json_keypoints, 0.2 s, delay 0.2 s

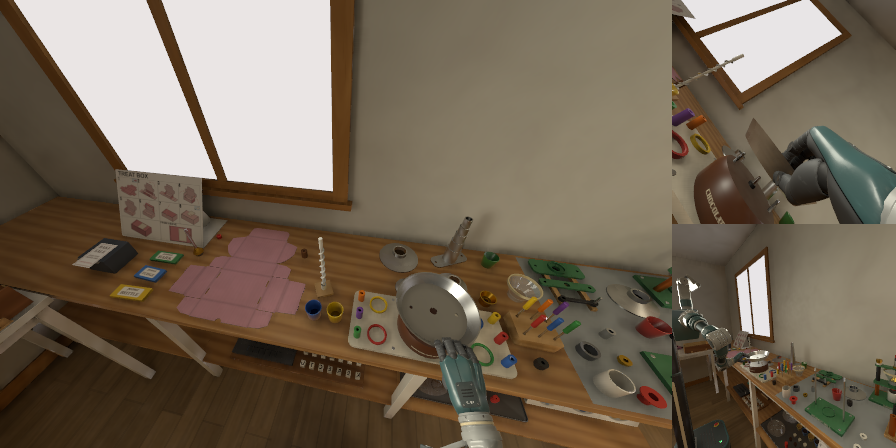R 406 -187 130, 84 2 -54, 49 37 79, 0, tips 18 41 122, 21 54 125, 4 51 124, -12 48 121, -27 50 109. Base. Camera 134 14 726, 73 18 -66, 23 -97 0
{"arm": {"points": [305.0, -190.2, 194.9, 401.2, -190.9, 122.6, 411.1, -183.6, 138.4], "thumb": [17.6, 41.5, 122.4], "index": [21.0, 54.4, 125.0], "middle": [3.8, 50.5, 124.1], "ring": [-12.0, 48.4, 121.5], "little": [-26.6, 50.1, 108.6]}, "base": [0.0, 0.0, 0.000]}

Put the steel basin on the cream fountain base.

{"arm": {"points": [308.8, -186.6, 184.9, 403.5, -192.2, 110.7, 414.0, -185.2, 126.2], "thumb": [14.7, 80.7, 96.4], "index": [18.7, 26.9, 109.1], "middle": [5.2, 39.7, 117.0], "ring": [-10.6, 40.5, 117.4], "little": [-25.3, 47.9, 108.2]}, "base": [0.0, -0.1, 0.000]}
